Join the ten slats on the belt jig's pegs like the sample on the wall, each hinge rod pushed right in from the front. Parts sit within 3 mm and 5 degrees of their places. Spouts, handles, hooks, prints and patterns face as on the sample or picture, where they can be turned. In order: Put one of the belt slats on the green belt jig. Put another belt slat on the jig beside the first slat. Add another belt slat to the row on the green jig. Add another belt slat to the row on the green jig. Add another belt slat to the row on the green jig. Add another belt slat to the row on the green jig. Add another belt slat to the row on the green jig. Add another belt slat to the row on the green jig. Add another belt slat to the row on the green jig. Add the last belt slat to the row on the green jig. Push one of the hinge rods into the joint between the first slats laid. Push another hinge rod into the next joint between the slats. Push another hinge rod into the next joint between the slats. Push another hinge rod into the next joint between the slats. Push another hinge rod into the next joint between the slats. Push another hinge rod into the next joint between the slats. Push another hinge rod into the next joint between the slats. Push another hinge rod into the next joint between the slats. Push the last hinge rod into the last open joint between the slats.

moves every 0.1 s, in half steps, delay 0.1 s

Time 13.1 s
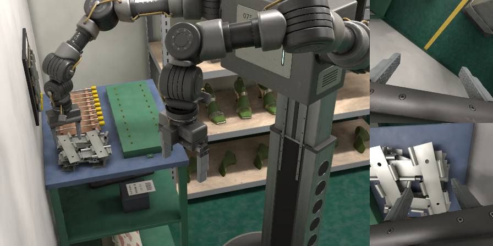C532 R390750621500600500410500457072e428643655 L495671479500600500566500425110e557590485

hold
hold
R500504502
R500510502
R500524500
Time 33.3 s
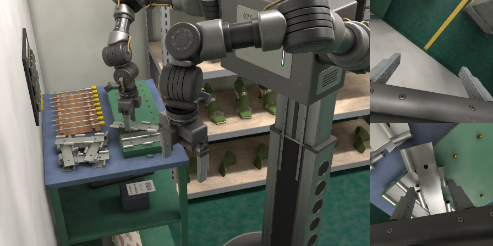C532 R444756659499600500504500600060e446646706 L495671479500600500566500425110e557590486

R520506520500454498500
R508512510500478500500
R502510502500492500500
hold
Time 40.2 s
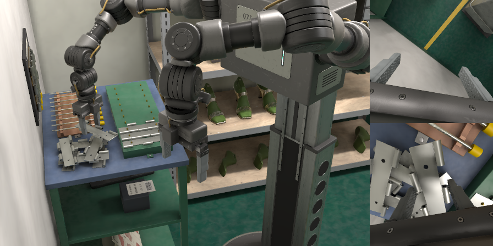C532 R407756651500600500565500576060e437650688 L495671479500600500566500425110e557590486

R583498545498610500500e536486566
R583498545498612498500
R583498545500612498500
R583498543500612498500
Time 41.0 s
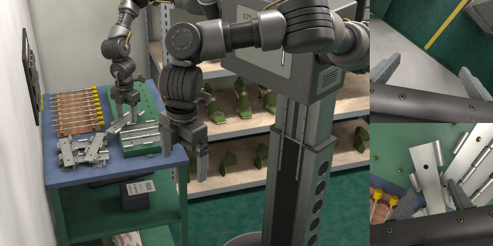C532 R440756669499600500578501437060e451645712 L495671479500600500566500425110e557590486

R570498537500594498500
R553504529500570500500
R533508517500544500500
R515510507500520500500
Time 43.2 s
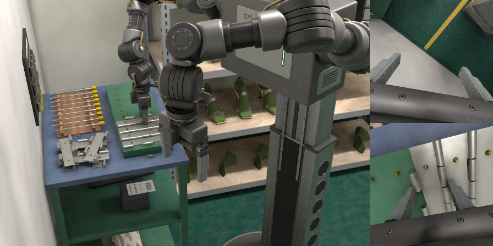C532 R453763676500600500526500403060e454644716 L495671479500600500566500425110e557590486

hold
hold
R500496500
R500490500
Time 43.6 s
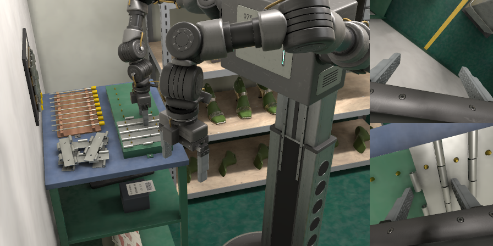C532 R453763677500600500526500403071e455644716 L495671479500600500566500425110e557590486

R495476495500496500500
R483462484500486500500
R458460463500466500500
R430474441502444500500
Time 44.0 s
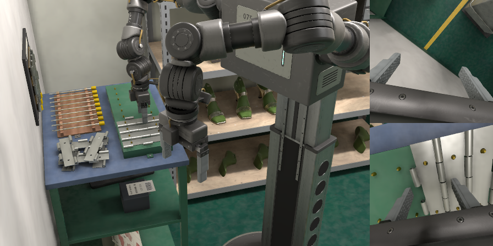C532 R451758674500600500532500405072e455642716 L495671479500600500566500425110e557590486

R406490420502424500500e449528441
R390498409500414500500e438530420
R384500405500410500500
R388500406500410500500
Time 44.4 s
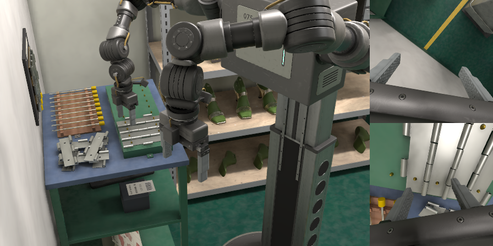C532 R435755661500600500570500429072e447646707 L495671479500600500566500425110e557590486

R401498413500416500500
R418498429500432502500
R444498452502454502500
R470500478502476502500
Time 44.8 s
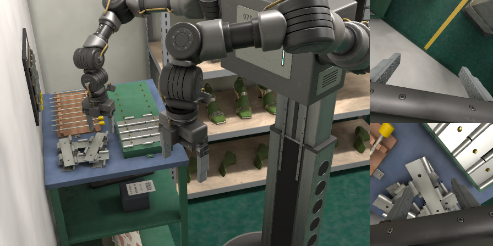C532 R413755643501600500598499481072e436651686 L495671479500600500566500425110e557590486

R489500492500490502500
hold
R502500502500500500500
hold
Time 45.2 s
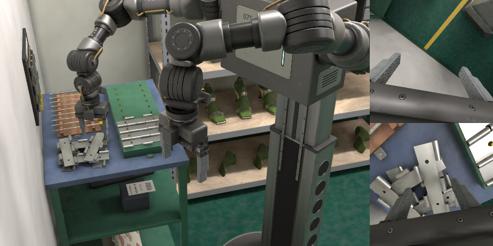C532 R411755641500600500599500488072e435652685 L495671479500600500566500425110e557590486

hold
R500504498
R500510500
R502524500
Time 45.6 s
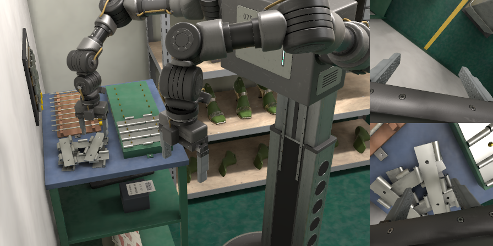C532 R411756641500600500599500488072e435652685 L495671479500600500566500425110e557590486

R500536500
R500542500
R500538500
R500524500
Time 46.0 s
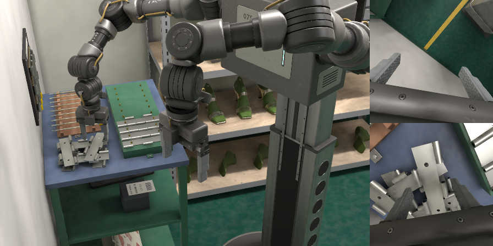C532 R411762641500600500599500488072e435655682 L495671479500600500566500425110e557590486

R500510500
hold
R502500500
R500500500500500500476
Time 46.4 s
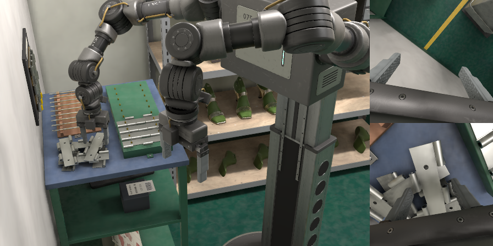C532 R411765641500600500599500488072e435657681 L495671479500600500566500425110e557590486

hold
R500500498
hold
hold
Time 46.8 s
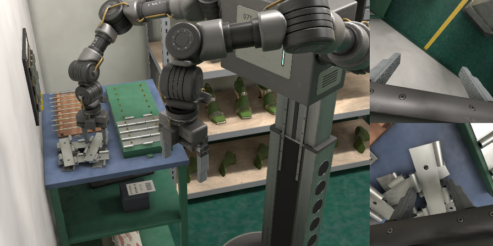C532 R411765641500600500599500488060e435657681 L495671479500600500566500425110e557590486

hold
R500492500
R502482500
R502464502500502500500
R508452510500506500500
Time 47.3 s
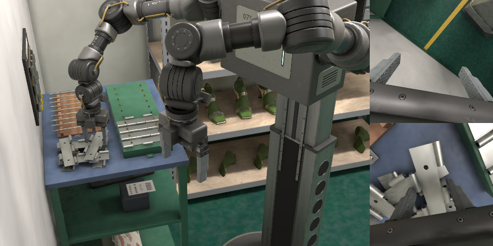C532 R411763641500600500599500488060e435656682 L495671479500600500566500425110e557590486

R526456532500522500500e513470546
R548472555500540500500e525472566
R569488583498560500500e540472587
R587496603498574500500
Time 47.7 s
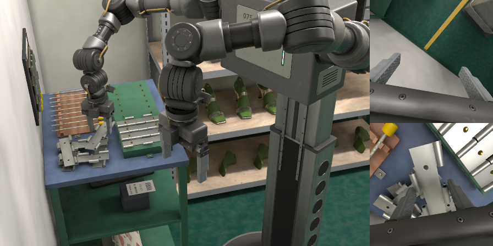C532 R419756650500600500593500464060e440650694 L495671479500600500566500425110e557590485

R597500615500582500500
R598498613500582500500
R596498613500582500500
R592496608498578500500
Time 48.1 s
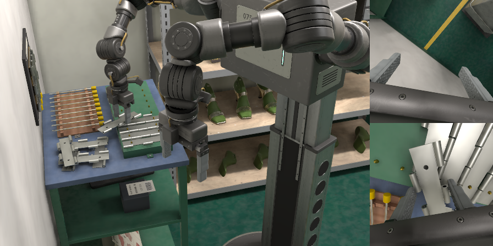C532 R435757671500600500565500424060e449645710 L495671479500600500566500425110e557590486

R578498591498566500500
R558502567500548500500
R533508537500528498500
R513512517
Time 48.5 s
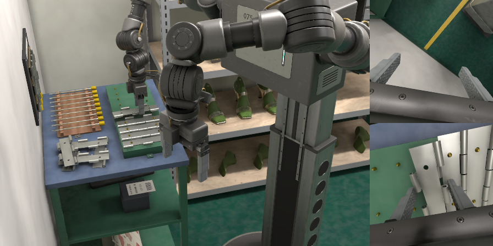C532 R450757687500600500528500404060e460637722 L496671479500600500566500425110e557590486

R502508502500502500500
hold
hold
hold
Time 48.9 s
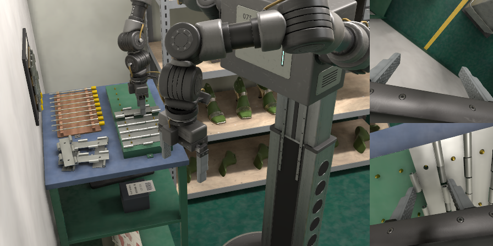C532 R450759688500600500526500403060e460637722 L495671479500600500566500425110e557590486

hold
hold
R498502500
R500506500
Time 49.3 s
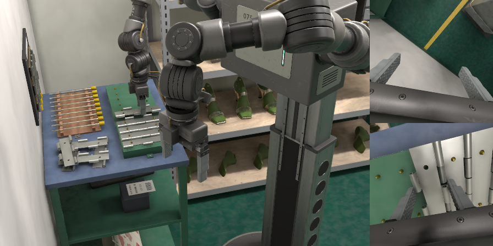C532 R450759688500600500526500403060e460637722 L495671479500600500566500425110e557590486

R502514500
R502518500
R500516500
R500510500
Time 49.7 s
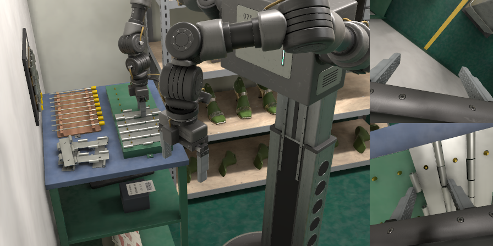C532 R450762688500600500526500403060e459639721 L495671479500600500566500425110e557590486

R500510500
R500510500502500500500
hold
hold
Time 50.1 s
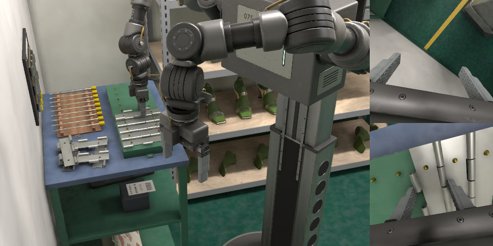C532 R450763688500600500525500403060e458639720 L495671479500600500566500425110e557590486

R500502500 L500500500
hold
hold
hold
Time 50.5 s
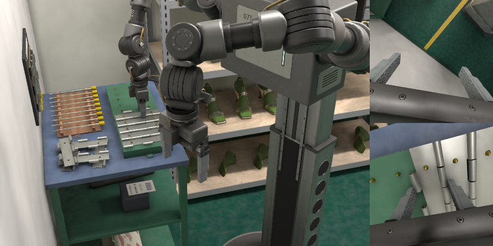C532 R450763688500600500525500403060e458640720 L495671479500600500566500425110e557590486

hold
R500500500500500500512
hold
hold
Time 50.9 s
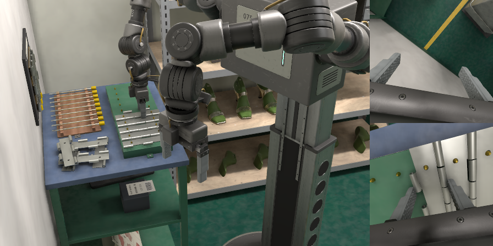C532 R450763688500600500525500403060e458640720 L495671479500600500566500425110e557590486

hold
R500498500
R500492500
R498482498
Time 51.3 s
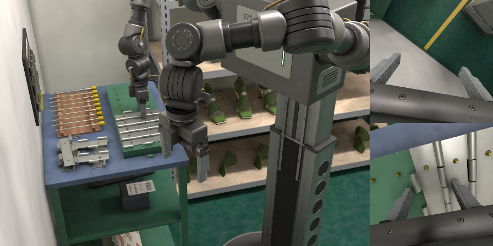C532 R450763688500600500525500403072e458640720 L495671479500600500566500425110e557590486

R488470489500492500500
R472462478500480500500
R444470454500460500500
R418482431500442500500
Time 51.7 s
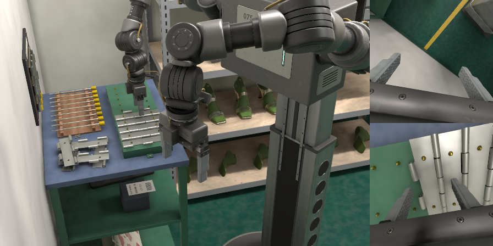C532 R447757685500600500534500406072e460637721 L495671479500600500566500425110e557590486

R395494412500428500500
R384498405500420500500
R382500405502420500500
R384500405502420500500e434536403
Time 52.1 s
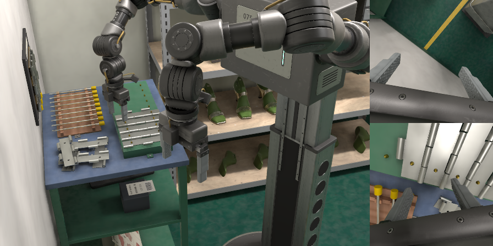C532 R423755666500600500579499439072e447647707 L495671479500600500566500425110e557590486

R385500403500418502500
R383498403500418502500
R385500403502418502500
R388500408502422502500
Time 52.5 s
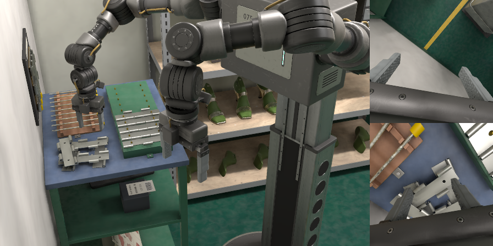C532 R403755649500600499599500484072e438651691 L495671479500600500566500425110e557590486

R404500421502432500500
R425498438500446500500
R455500462500466502500
R479500484500484502500
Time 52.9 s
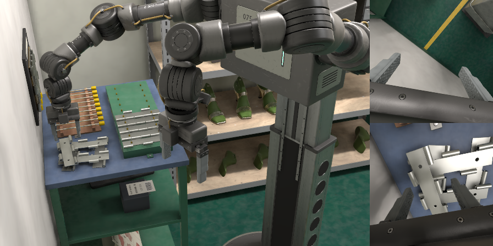C532 R385755634501600500596499527072e430655664 L495672479500600500566500425110e557590486

R492500498502494502500
R498500502
hold
hold
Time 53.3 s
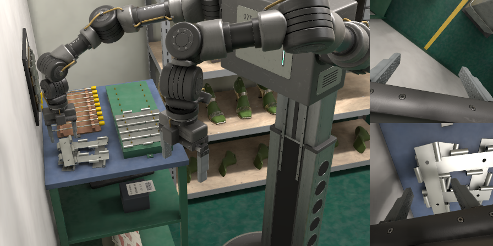C532 R384755633500600500595500531072e430656659 L495671479500600500566500425110e557590486

hold
R502504500
R502510502
R500524502
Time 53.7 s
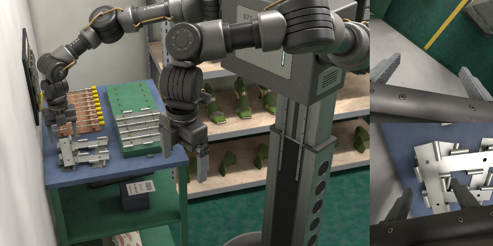C532 R384756633500600500595500531072e430656659 L495671479500600500566500425110e557590486

R500536500
R500542500
R500538498
R502526500
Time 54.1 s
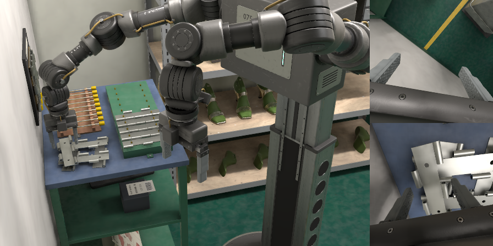C532 R384763633500600500595500531072e431660656 L495671479500600500566500425110e557590486

R500512500
hold
hold
hold
R500500500500500500476
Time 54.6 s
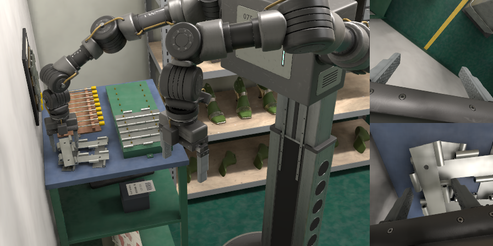C532 R384765633500600500595500531072e431663654 L495671479500600500566500425110e557590486

hold
R502500500
hold
hold
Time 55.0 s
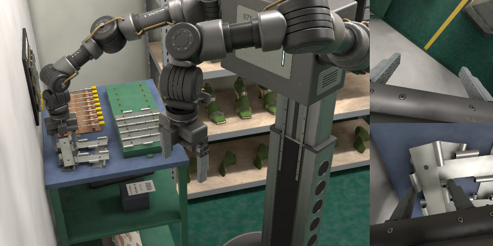C532 R384765633500600500595500531060e431663654 L495671479500600500566500425110e557590486

R500500500
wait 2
R500492500
R500482500
R502464502500502500500
R511452508498508500500
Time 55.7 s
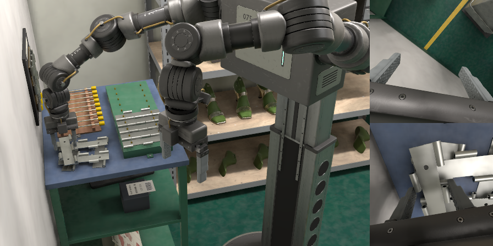C532 R384764633500600500595500531060e431662655 L495671479500600500566500425110e557590486

R529454528498520500500e499460575
R551472553500536500500e511470600
R576488579500554500500e527478628
R592496598498568500500e541482643
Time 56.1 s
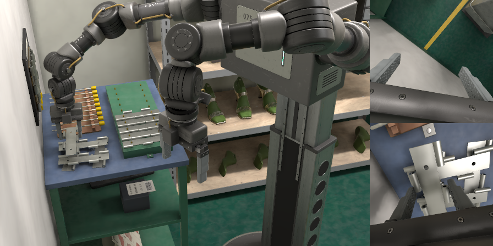C532 R392757642499600501600500508060e433655675 L495671479500600500566500425110e557590486

R605498609498574500500e553478643
R607498609498576500500e560476630
R607496609498576498500e562466617
R607498607498576498500e563460602
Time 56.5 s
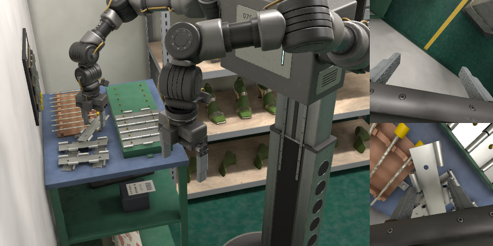C532 R410757661499600500593501464060e441651696 L495671479500600500566500425110e557590486

R607498609500576498500
R605498609500576500500
R603498608500576500500
R600498602498572500500
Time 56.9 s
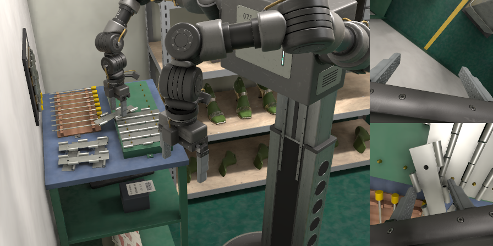C532 R431757683499600500562501422060e454642715 L495671479500600500566500425110e557590486

R585500584498560498500
R563502564500544500500
R534508535500526500500
R515510517
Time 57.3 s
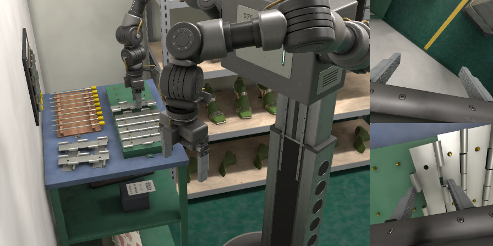C532 R447757700500600500527500404060e463632724 L495671479500600500566500425110e557590486

R504508503
R502502500500500500500
hold
hold
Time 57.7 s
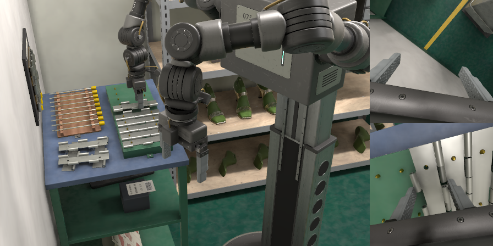C532 R447759700500600500525500403060e463633724 L495671479500600500566500425110e557590486

hold
R500500498
R500504498
R500508498
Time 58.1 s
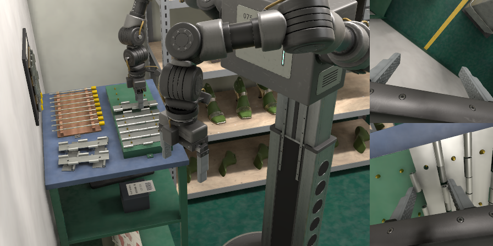C532 R447759700500600500526500403060e463633724 L495671479500600500566500425110e557590486

R500510500
R500512500
R502514500
R500510498
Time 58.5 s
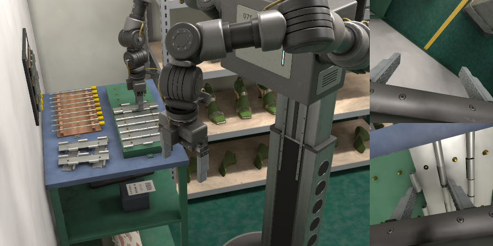C532 R447762700500600500526500403060e461635723 L495671479500600500566500425110e557590486

R500506500
hold
hold
R502500500500500500512
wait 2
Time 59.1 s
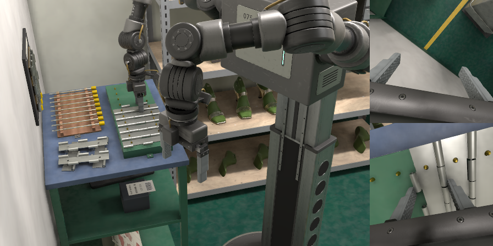C532 R447763700500600500526500403060e461636722 L495671479500600500566500425110e557590486

hold
hold
R500492500
R498484498
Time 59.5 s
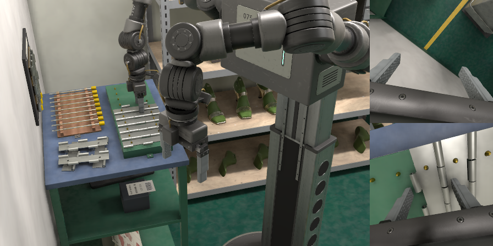C532 R447763700500600500526500403072e461636722 L495671479500600500566500425110e557590486

R493472486
R484466466
R466474434500502500500
R450486402500504500500
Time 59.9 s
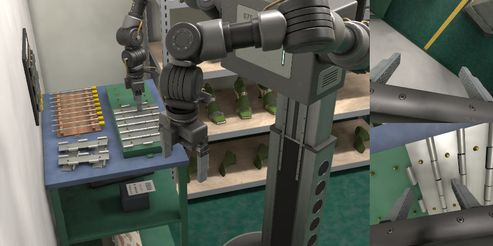C532 R445757696500600500525500403072e462634723 L495671479500600500566500425110e557590486

R435496379500506500500
R430500370
R429500365500504500500e433558419
R431500364500506500500e431552407
